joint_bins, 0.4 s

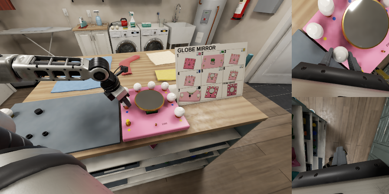R joints 118 109 -115 138 -103 93 -121, 271 -401 1012, 15 -9 -98, -50 -87 0, 0. L joints 95 81 -106 126 74 -62 29, 394 300 977, 32 -12 -94, -34 -94 0, 45. Torso joints 472. Base. Head 28 43. Camera 113 39 1350, 65 34 -68, 47 -88 0

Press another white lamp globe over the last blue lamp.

128 128 128 128 128 128 128 0 124 127 126 127 124 132 129 81 128 128 128 128 128 128
